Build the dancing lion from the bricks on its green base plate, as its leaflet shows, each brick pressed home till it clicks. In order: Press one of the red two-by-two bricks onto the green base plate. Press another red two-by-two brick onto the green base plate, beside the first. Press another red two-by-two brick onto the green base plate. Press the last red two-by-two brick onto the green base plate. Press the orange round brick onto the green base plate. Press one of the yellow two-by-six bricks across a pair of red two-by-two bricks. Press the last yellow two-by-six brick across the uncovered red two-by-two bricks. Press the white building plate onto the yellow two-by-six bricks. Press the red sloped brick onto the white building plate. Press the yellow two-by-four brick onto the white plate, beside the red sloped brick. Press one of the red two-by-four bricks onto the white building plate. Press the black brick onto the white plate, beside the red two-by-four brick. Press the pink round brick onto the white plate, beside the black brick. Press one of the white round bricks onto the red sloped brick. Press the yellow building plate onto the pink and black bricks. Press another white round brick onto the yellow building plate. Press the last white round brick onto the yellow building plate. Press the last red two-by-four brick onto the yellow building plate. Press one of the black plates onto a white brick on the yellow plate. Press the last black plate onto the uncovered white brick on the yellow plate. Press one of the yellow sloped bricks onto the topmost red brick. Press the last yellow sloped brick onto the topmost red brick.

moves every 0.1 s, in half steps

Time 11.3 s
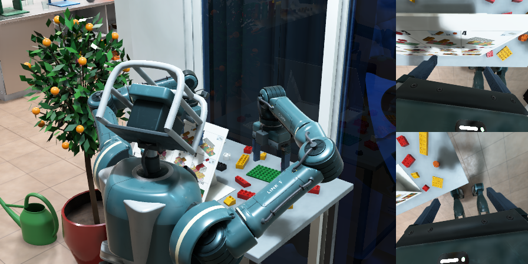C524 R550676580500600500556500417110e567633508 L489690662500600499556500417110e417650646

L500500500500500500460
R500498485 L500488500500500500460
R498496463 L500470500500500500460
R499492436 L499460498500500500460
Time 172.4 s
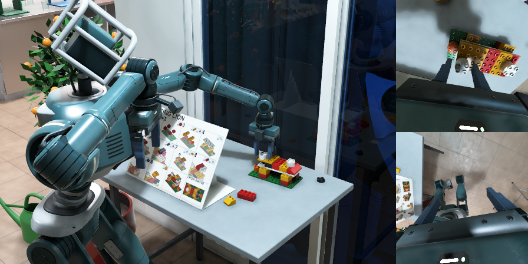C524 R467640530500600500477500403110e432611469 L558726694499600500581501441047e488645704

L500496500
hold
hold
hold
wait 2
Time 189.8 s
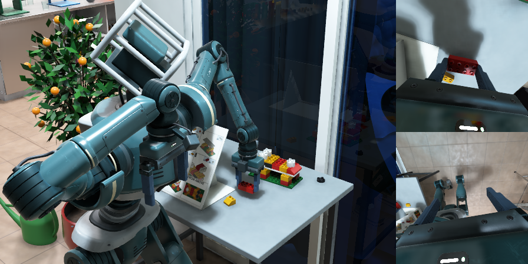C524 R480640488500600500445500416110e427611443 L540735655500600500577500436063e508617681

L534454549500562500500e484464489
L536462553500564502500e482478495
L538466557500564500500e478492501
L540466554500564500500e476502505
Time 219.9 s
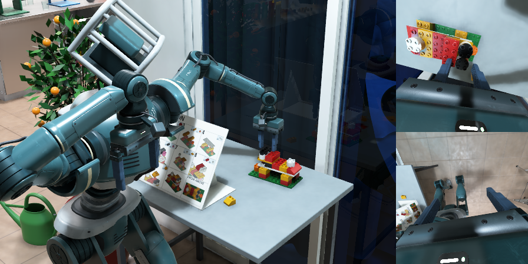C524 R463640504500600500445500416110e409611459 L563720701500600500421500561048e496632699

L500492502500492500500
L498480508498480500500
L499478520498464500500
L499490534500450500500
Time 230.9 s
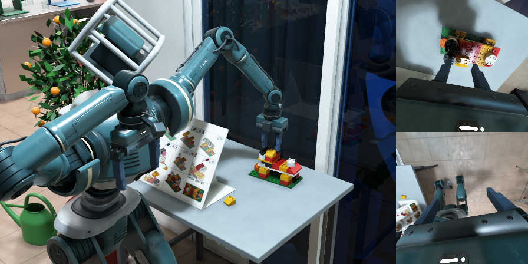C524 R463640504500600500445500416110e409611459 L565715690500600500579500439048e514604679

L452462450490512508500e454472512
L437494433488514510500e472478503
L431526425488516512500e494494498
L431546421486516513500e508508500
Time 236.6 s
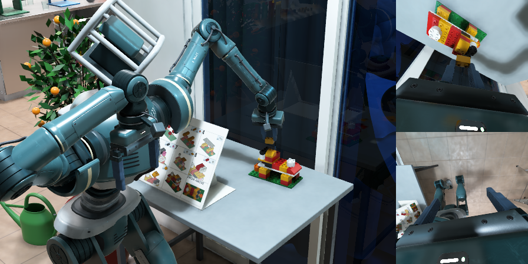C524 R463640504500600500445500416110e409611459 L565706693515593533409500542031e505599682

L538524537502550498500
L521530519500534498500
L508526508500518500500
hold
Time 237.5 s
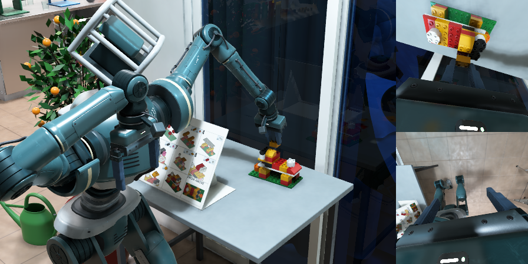C524 R463640504500600500445500416110e409611459 L569711696523593529421500561031e506604685

L504516496
L502520498
L500518498
L500512500
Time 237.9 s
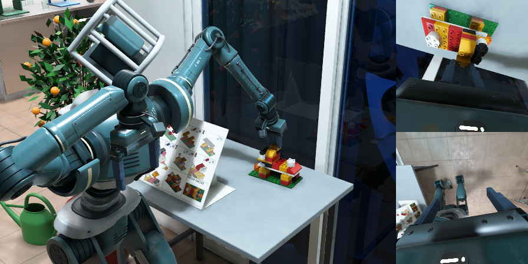C524 R463640504500600500445500416110e409611459 L570715696523593529421500561031e508607685

L500512498
L500514500
L498514500
L498510502
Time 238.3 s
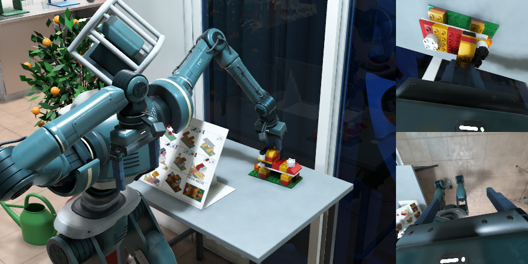C524 R463640504500600500445500416110e409611459 L569718696523593529421500561031e509608686

L498514500
L498522500
L498532500500500500500
L498540500
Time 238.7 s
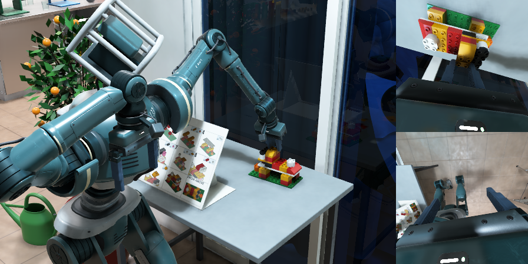C524 R463640504500600500445500416110e409610459 L569718696524592531421500561031e510609686

L498540500
L498538500
L498524500
L498512500
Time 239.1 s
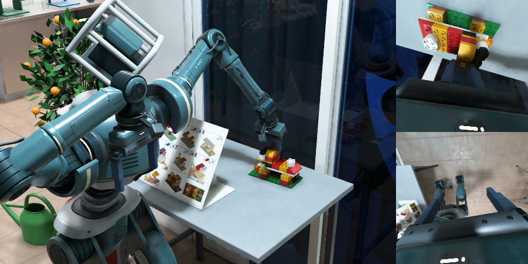C524 R463640504500600500445500416110e409611459 L569718696524592531421500561031e510609686

L498510500
hold
L498508500
hold
hold
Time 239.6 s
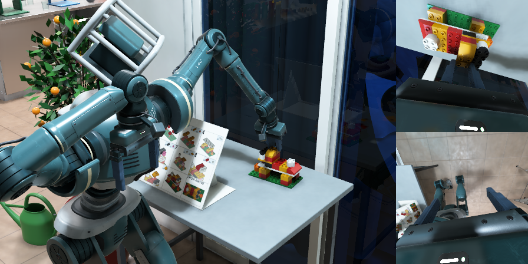C524 R463640504500600500445500416110e409611459 L569718696524592530421500561031e509609686

L498500500
L498492500
L498490500
hold
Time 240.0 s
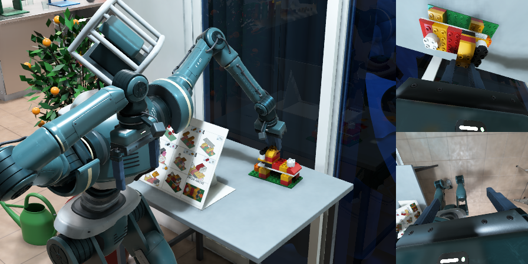C524 R463640504500600500445500416110e409611459 L569717696523593529421500561031e509608685

hold
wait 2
L502502500
L502504500
L500506500
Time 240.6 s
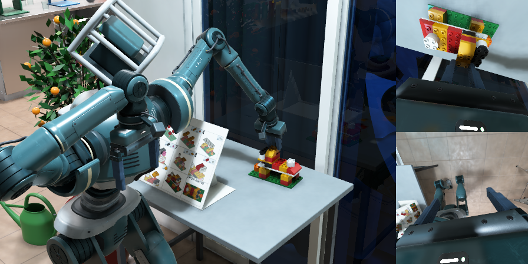C524 R463640504500600500445500416110e409611459 L569717696523593529421500561031e509608685

L498506500
L498508500
L500516500
L500524500
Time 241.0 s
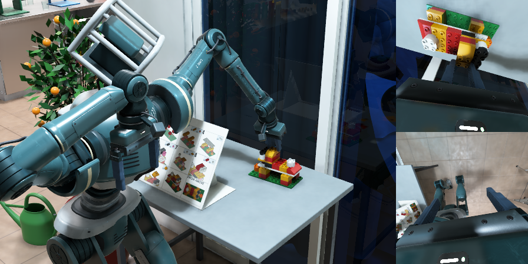C524 R463640504500600500445500416110e409611459 L569718696523593530421500561031e509609686

L500528500
L500532500
L498532500
L498530500
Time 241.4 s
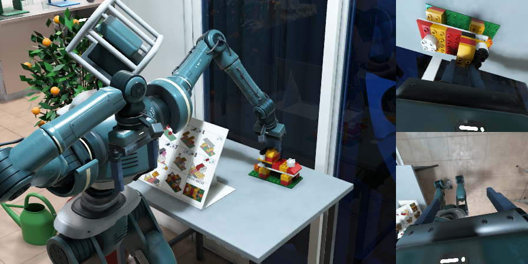C524 R462640504500600500445500416110e409611459 L569719696524592531421501561031e510610686

L498518500
L498506500
L500502500
hold
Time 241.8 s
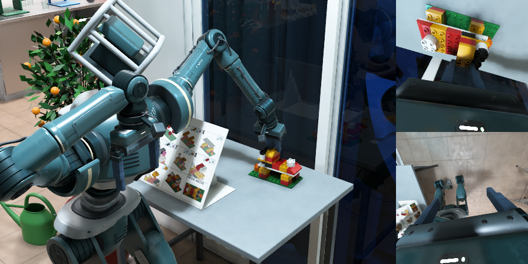C524 R463640504500600500445500416110e409611459 L569719696524592530421501561031e510609686

hold
hold
L498502498500500500540
L498500500
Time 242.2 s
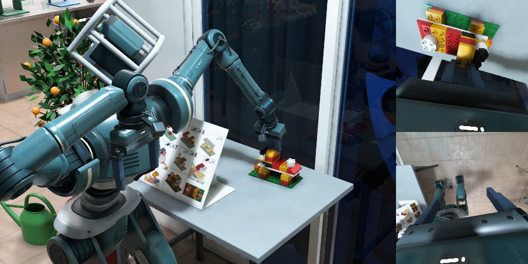C524 R463640504500600500445500416110e409611459 L569719696524592530421501561033e510609686

hold
L500498502
hold
L500494500
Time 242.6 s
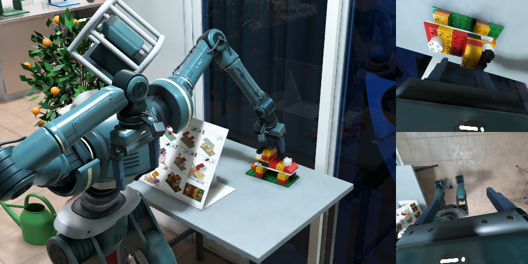C524 R463640504500600500445500416110e409611459 L569719696523593530421501561069e509609686

L500480498
L498462498
L488442490
L475430481
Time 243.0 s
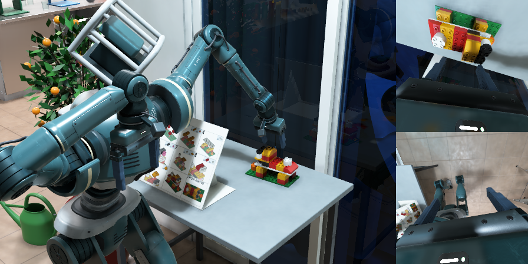C524 R463640504500600500445500416110e409611459 L568711695524592530421501561071e506603684

L459428472
L448438464
L448452464
L455464468
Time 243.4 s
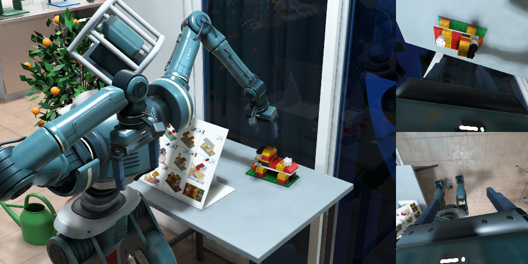C524 R463640504500600500445500416110e409611459 L559698688524592530421501561071e496591679

L465476473e456488504
L473484481e459506518
L486494491e475510515
Le492504506
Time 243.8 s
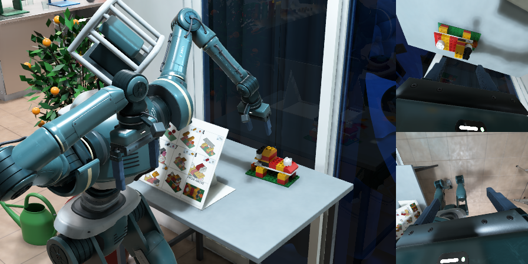C524 R463640504500600500445500416110e409611459 L553694684524592530421501561071e488590681

hold
L500500500
hold
hold
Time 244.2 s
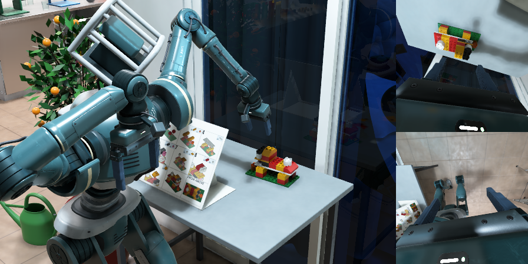C524 R463640504500600500445500416110e409611459 L553694684524592530421501561071e488590681

hold
hold
hold
hold
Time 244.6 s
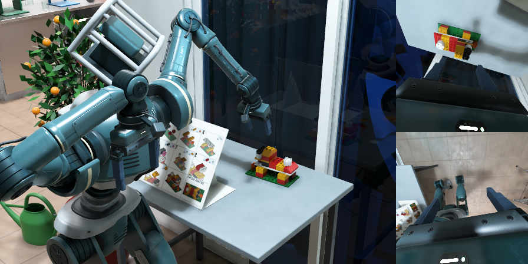C524 R463640504500600500445500416110e409611459 L553694684524592530421501561071e488590681

done
